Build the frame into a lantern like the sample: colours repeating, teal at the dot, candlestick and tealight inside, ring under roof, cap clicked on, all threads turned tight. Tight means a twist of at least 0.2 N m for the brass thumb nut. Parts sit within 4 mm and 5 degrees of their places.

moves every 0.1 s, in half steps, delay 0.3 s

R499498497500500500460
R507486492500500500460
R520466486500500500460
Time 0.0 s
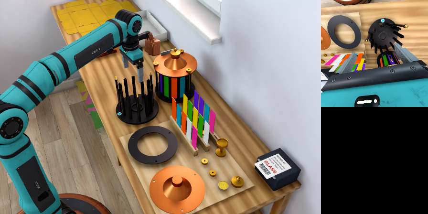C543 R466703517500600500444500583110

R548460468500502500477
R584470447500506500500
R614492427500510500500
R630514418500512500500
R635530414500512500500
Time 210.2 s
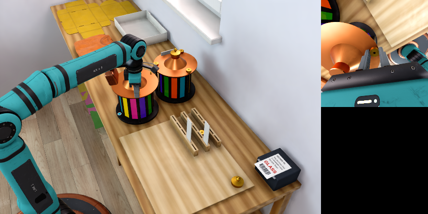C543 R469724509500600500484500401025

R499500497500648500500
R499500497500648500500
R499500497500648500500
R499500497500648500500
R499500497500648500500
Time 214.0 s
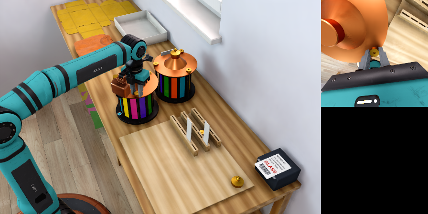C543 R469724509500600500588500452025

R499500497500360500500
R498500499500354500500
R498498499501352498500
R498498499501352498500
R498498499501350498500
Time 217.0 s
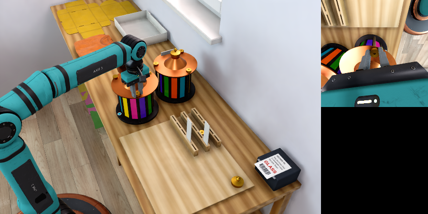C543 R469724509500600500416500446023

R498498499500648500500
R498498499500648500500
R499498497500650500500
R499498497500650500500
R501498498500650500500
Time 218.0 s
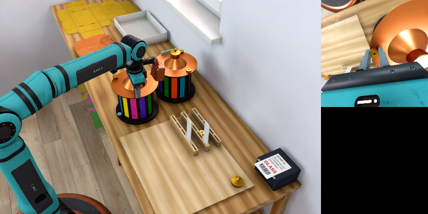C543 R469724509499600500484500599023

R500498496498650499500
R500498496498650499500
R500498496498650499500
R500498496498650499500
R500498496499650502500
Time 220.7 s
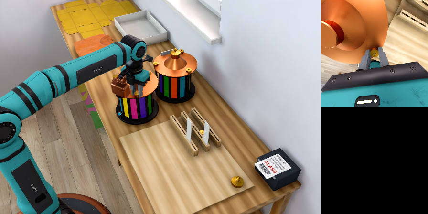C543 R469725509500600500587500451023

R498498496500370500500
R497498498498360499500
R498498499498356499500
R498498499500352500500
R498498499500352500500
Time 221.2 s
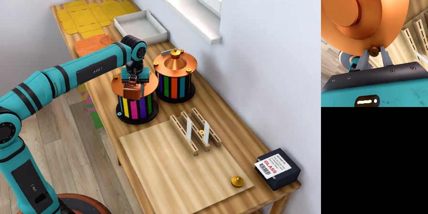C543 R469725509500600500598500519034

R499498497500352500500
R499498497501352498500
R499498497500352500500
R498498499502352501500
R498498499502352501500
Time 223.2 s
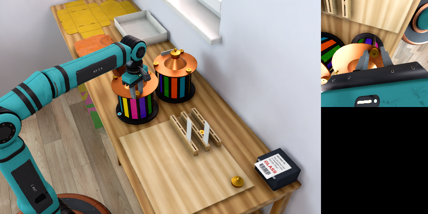C543 R469725509500600500447500415034

hold
hold
R499498497500546500466
R499498497500592500500
R499498497500628500500
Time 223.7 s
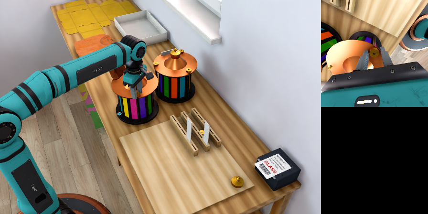C543 R469725509500600500452500412034

R499498497500642500500
R499498497500646500500
R499498497500648500500
R499498497500648500500
R499498497500648500500
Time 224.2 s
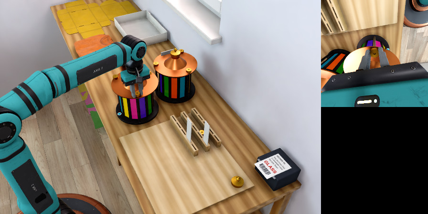C543 R469725509500600500404500470023

R499498497500648500500
R499498497500648500500
R499498497500648500500
R499498497500648500500
R499498497500648500500
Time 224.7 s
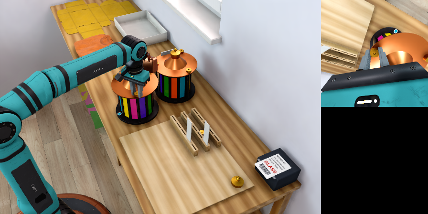C543 R469725509500600500425500566023

R499498497500648500500
R499498497498648499500
R499498497498648499500
R499498497500648500500
R499498497500648500500
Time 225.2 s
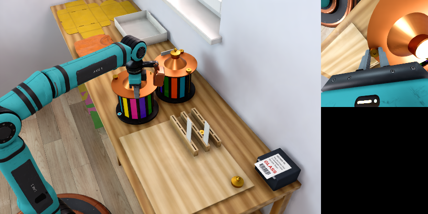C543 R469725509500600500517500599023

R500498496500648500500
R500498496500648500500
R500498496499648502500
R500498496499648502500
R499498497499644502500
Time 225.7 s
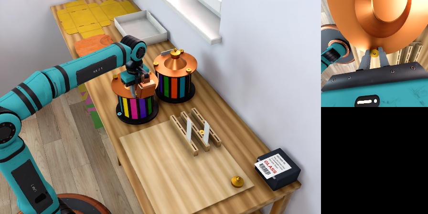C543 R469725509500600501593499537023

R499498497499608502500
hold
hold
R499498497500508500500
hold
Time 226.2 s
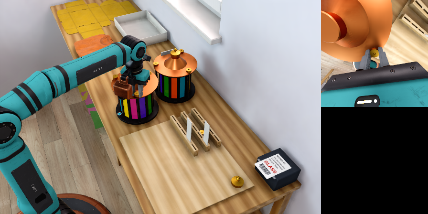C543 R469725509500600500590500455023

hold
R499498497500456500511
R499498497500410500500
R499498497500374500500
R499498497500360500500
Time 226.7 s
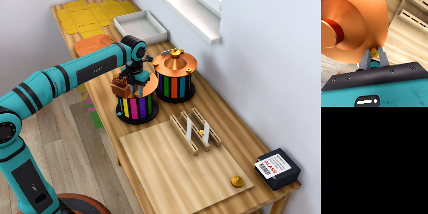C543 R469725509500600500590500456029

R499498497500356500500
R498498499500354500500
R498498499500354500500
R498498499500354500500
R499496497501354498500
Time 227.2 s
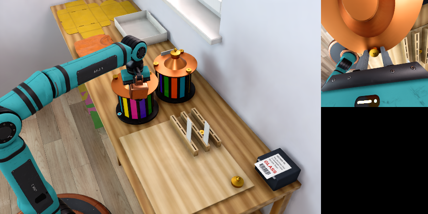C543 R469725509500600500590500544034

R499496497501354498500
R498496496503354499500
R497498498500354500500
R498498499500354500500
R498498499500354500500
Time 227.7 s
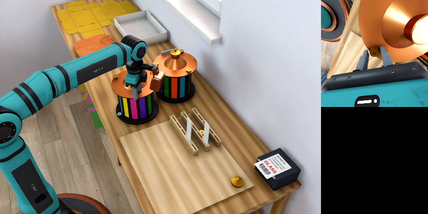C543 R469725509500600500510500599034

R499498497500354500500
R499498497502354501500
R499498497502354501500
R498498499502354501500
R498498499500354500500
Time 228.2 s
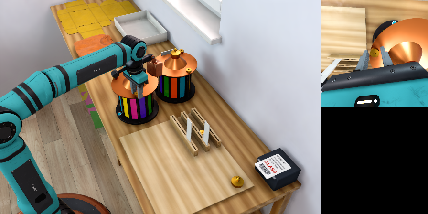C543 R469725509500600500421500562034

R498498499500354500500
R499498497500354500500
R499498497500354500500
R499498497500354500500
R498498499500354500500
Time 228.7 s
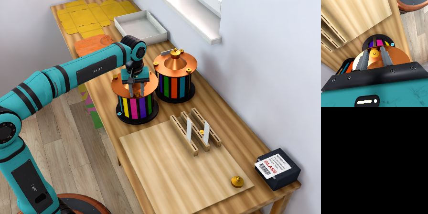C543 R469725509500600500406500467034

R500498500500354500500
R500498500500354500500
R498498499500356500500
R498498499500386500500
R499498497500430500500
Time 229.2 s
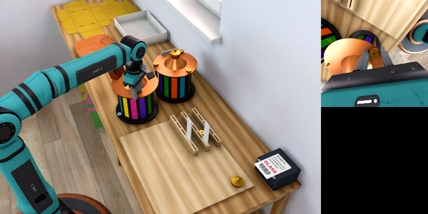C543 R469725509500600500478500402034

hold
hold
hold
hold
R498498499500544500466
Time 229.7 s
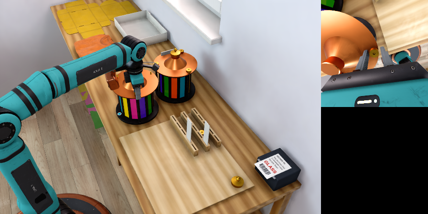C543 R469725509500600500528500404034

R498498499500590500500
R498498499500626500500
R499498497500640500500
R499498497500644500500
R499498497500646500500
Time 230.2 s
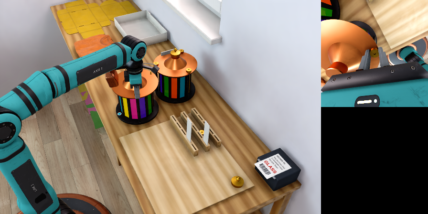C543 R469725509500600500492500400023

R499498497500646500500
R499498497500646500500
R499498497500646500500
R499498497500646500500
R499498497500646500500
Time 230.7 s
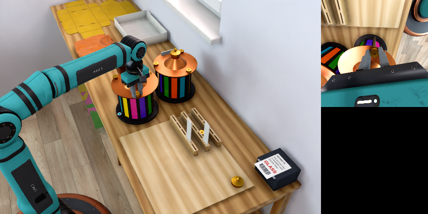C543 R469725509500600500412500453023

R499498497500646500500
R499498497500646500500
R499498497500646500500
R499498497500646500500
R499498497500646500500
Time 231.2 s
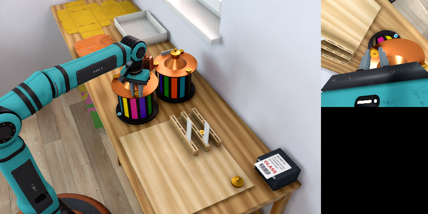C543 R469725509500600500413500549023

R499498497500646500500
R499498497500646500500
R499498497500646500500
R499498497500646500500
R499498497500646500500
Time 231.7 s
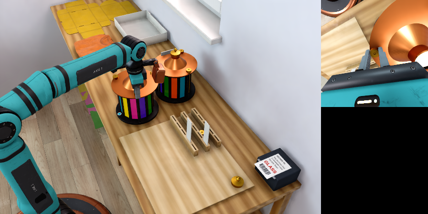C543 R469725509500600500495500600023

R499498497500640500500
R500498496500602500500
R500498496500560500500
hold
hold
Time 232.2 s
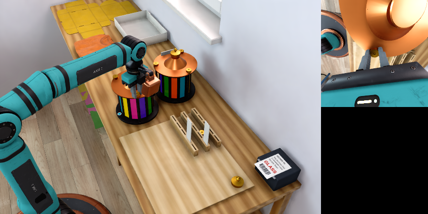C543 R469725509500600500578500563023

hold
R499498497
R499498497500502500514
hold
hold
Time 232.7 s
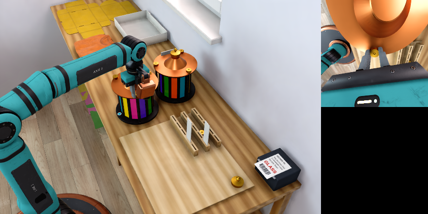C543 R469725509500600500584500554023

hold
R498492499
R498470499
R501440498500498500500
R515402495500488500500
R534378489500478500500
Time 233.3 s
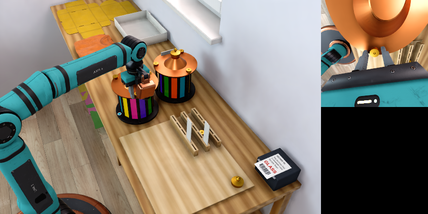C543 R469725509500600500585500553037

R570386478500464500500
R607412467500454500500
R637446459500446500500
R655474455500444500500
R661490452500442500500
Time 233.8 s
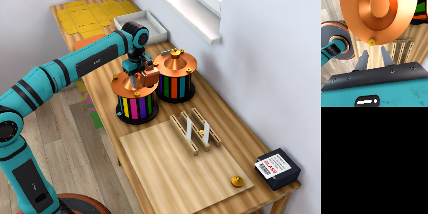C543 R476706507500600500577500564037

R664498451499442497500
R665500449499440497500
R664504451499440497500
R659520453501442498500
R648546456501442498500
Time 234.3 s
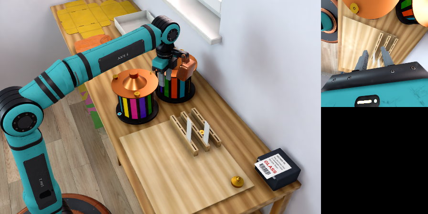C543 R506701499499600500547500588037

R619586462501442498500
R586622471499442497500
R551648483499442497500
R527662490498442499500
R510666494498440499500
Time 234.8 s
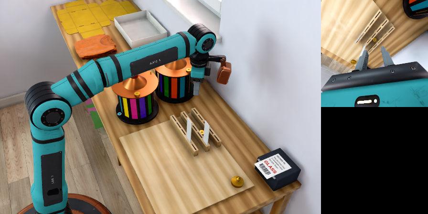C543 R534710490499600501509499600037

R502666497500442500500
R498656499501452498500
R498638499501466498500
R497608498501480498500
R497576498
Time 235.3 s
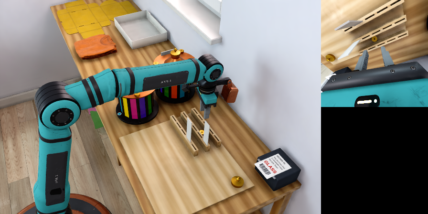C543 R540742489499600500469500595037

R498544499
R498520499500498500500
hold
hold
hold
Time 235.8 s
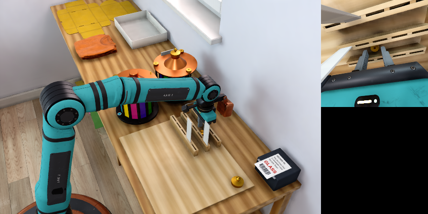C543 R540760489500600500458500591037

R497508501
R497518501
R497524501
R497522501
R497514501
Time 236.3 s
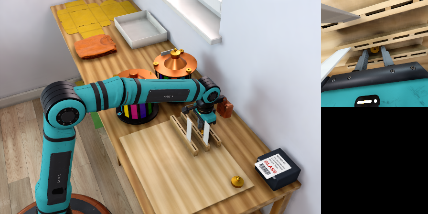C543 R539762489500600500458500591037

hold
hold
hold
hold
R498498499500500500463
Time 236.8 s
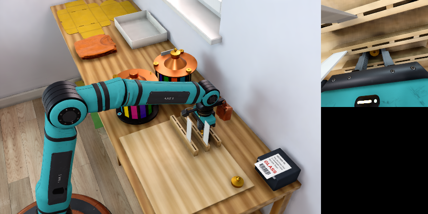C543 R539765489500600500458500591037

hold
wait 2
R500486500
R500464500
R497434501501488498500
R495408501501466498500
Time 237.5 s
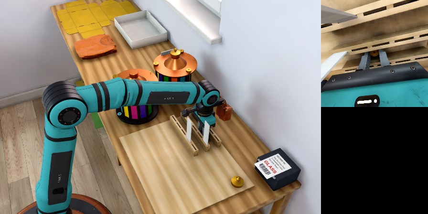C543 R539765489500600500458500591025

R492396507500444500500
R487398511500426500500
R481404517500416500500
R475412523500412500500
R470418529500410500500
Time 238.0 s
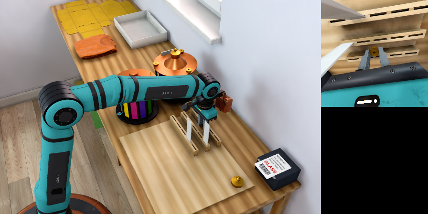C543 R539751489500600500441500581025

R464424535500410500500
R457428540500410500500
R452434544500410500500
R449440549500410500500
R447448552499410502500
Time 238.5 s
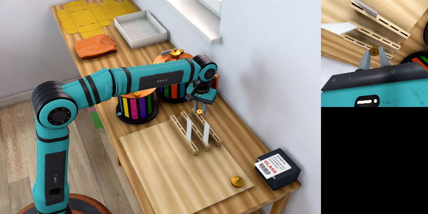C543 R534735495500600500405501532025

R443454555499410502500
R440458556501410503500
R439462557502410501500
R438466559502410501500
R438468559500410500500
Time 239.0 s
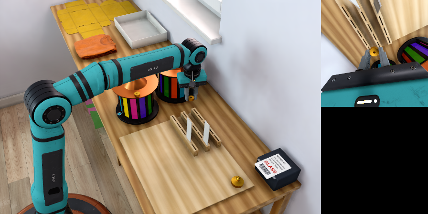C543 R524724505501600500404500471025

R437470561500410500500
R437472561500410500500
R436472560500410500500
R436472560500410500500
R437472561499410502500
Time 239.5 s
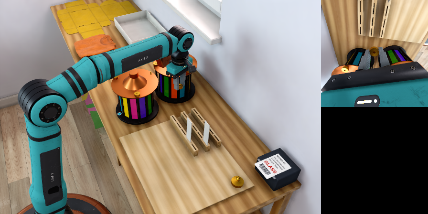C543 R512718517501600500439500420025

R438472559499410502500
R437474561499410502500
R436476560502410501500
R436478560502410501500
R434482563502414501500
